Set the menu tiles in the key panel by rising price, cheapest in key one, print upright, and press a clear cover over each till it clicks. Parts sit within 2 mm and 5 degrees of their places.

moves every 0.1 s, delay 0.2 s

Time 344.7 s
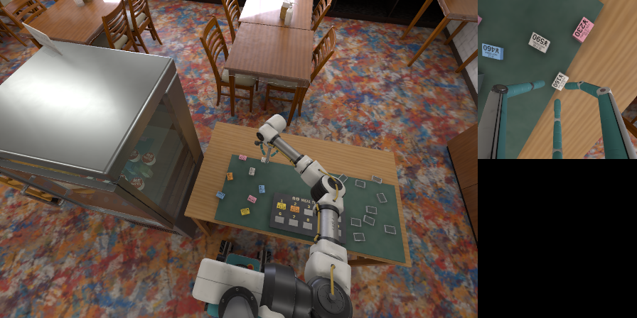C562 R546767398500600499525501597045t500462699i521512700m479512700e584688315

R498510501
hold
R499502499
hold
hold
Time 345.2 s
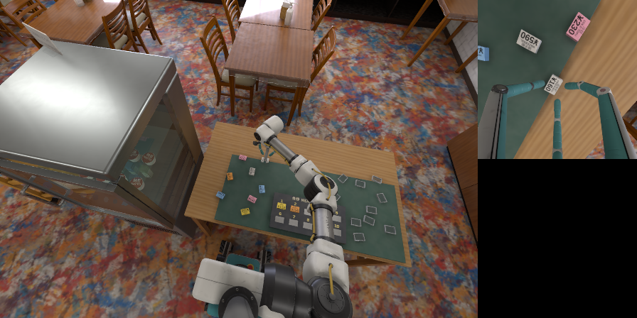C562 R545771400500600500525500597045t500462699i521512700m479512700e581690315

hold
R499504499
R499509499499500499500
R499513499
R498513499
R499511499
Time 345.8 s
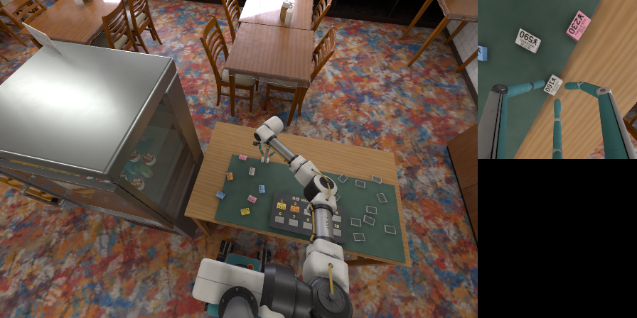C562 R545772400500600500525500597045t500462699i521512700m479512700e581690315

R498508498
R499504499
hold
R499499499
hold
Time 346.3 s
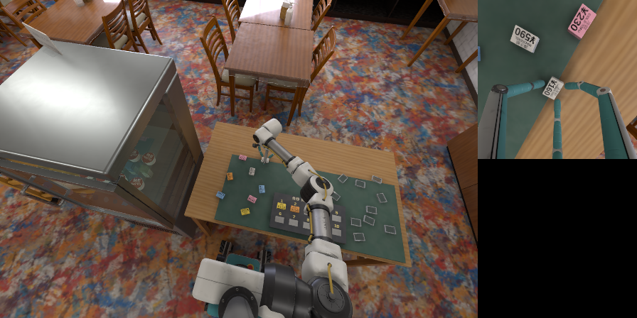C562 R545777400501600499525501597045t500462699i521512700m479512700e578692315

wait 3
Rt500504500i496498500m504498500
hold
Rt500504500i496498500m504498500
Rt500504501i496498500m504497500
Rt500504501i496497500m504497500
Rt500505500i497498500m503498500
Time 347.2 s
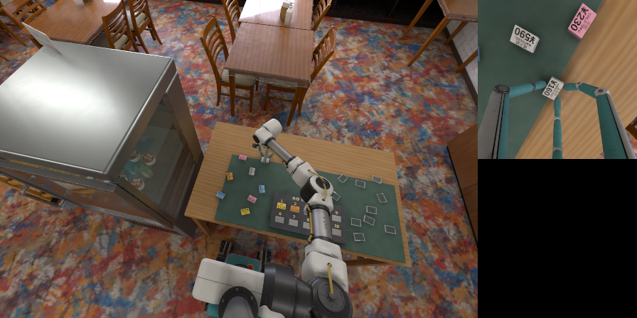C562 R545777400501600499525501597036t500467699i517510700m483510700e578692315

Rt500507500i497498500m503498500
Rt500508499i496497499m504497499
Rt500509498i495496498m505495498
Ri495494498m505494498
Rt500509498i495493498m504493498
Ri496492498m504492498
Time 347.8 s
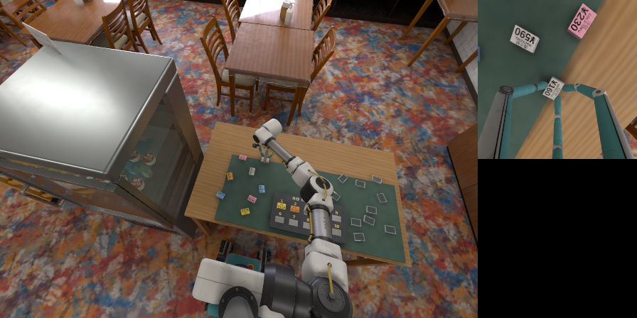C562 R545777400501600499525501597030t500471700i514510700m486510700e578692315

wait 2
R499491499
R499482499
R500469498e511485502
R501462495
R503465492
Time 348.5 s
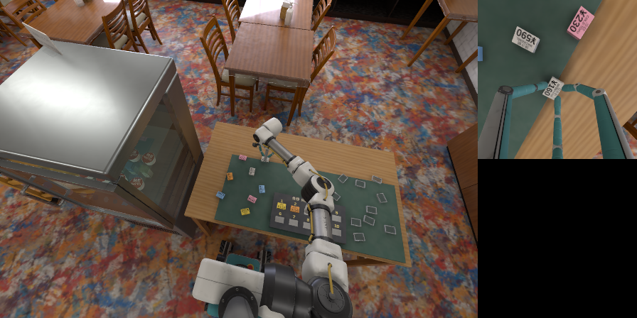C562 R545773400500600499525500597029t500470700i514509700m486509700e580690315

R504473490
R503485492
hold
hold
hold
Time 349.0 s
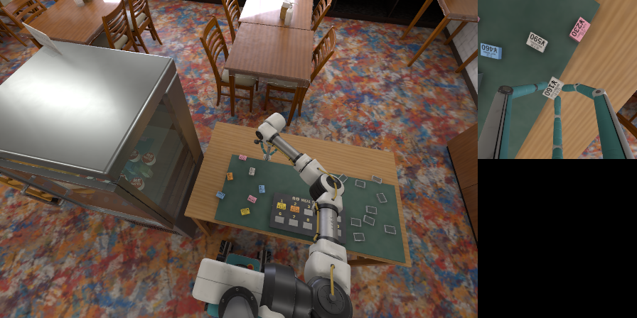C562 R546764398501600500525500597029t500470700i514509700m486509700e586687315

hold
R502495495
R506493489
R514493476
R522496463
R529498451500499500500
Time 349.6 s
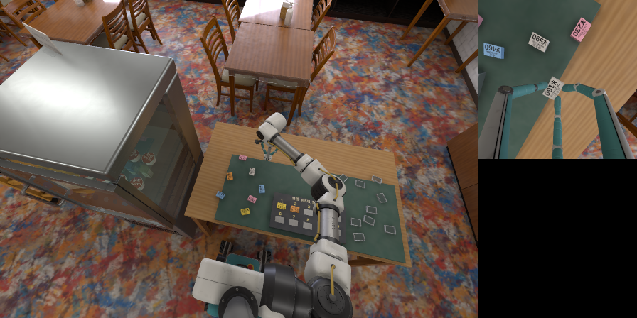C562 R547762396501600499525500597029t500470700i514509700m486509700e588687314

R534499443
R537499439e559506456
R538499437e557503453
R538499437499499500500e554500451
R537499436e550499448
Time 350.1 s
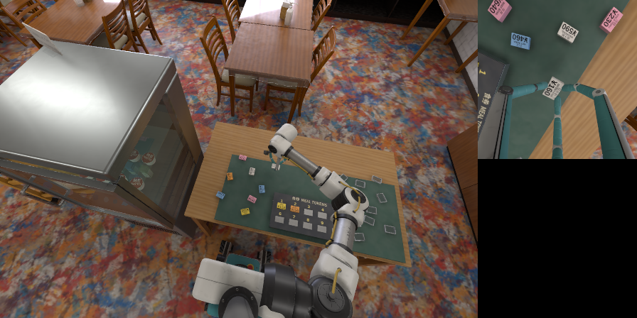C562 R560762376501600501525499597029t500470700i514509700m486509700e613691297

R537498437499499500500e547496446
R538499436499499500500
R538499437
R538499437499499500500
R536499440
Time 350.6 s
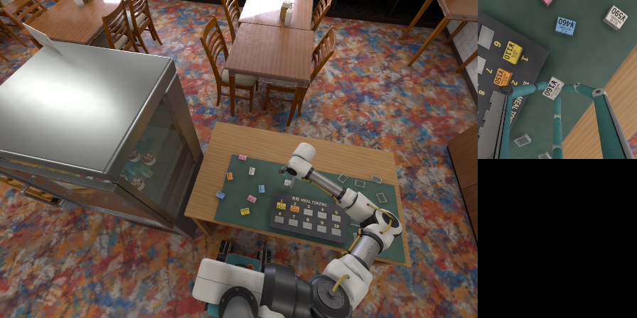C562 R574762354501600501524499597029t500470700i514509700m486509700e629690280

R534499443499499500500
R530501448
R526503455
R521505464
R515507473
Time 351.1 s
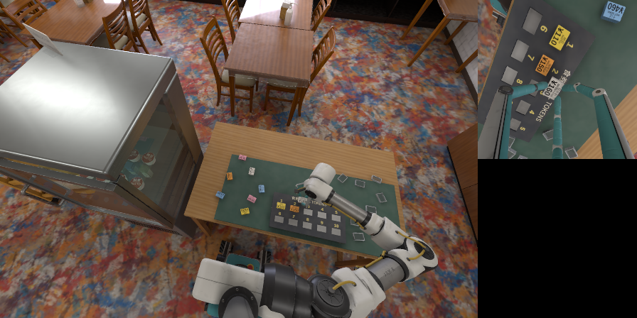C561 R588762330500600501522499597029t500470700i514509700m486509700e642685256

R509508483
R504508491
R501506496
hold
hold
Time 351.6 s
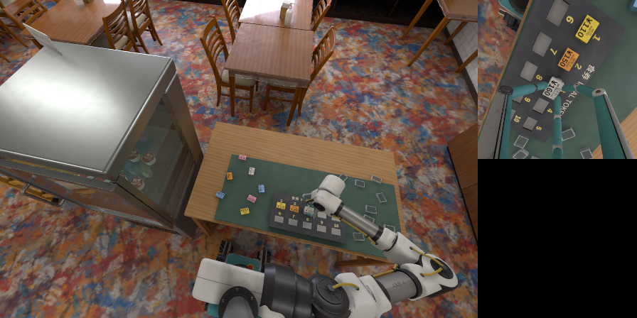C561 R595765320500600500522500598029t500470700i514509700m486509700e645681245

hold
hold
R499504499503499496500
R498508499506499492500
R498510499506499492500
R498509499
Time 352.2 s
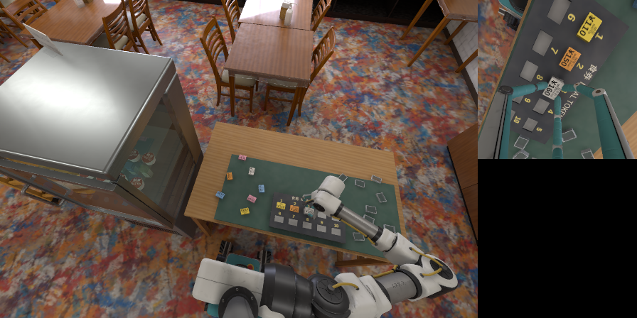C561 R595767320502600501522499598029t500470700i514509700m486509700e645682245

R497505499502500498500
R496503498501500500500
R497502499499500503500
R499502500497500506500
R501502501496500506500
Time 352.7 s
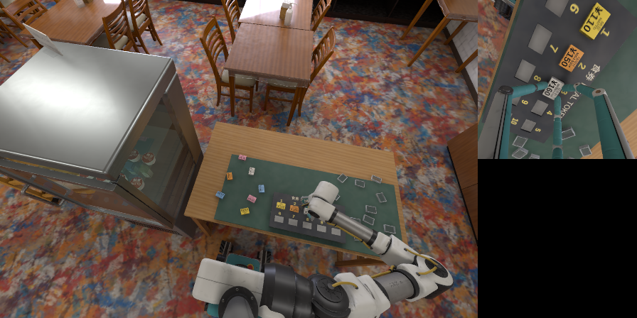C561 R595770320508600505521493598029t500470700i514509700m486509700e645684245

R501501501
R500501500498500502500
hold
hold
hold
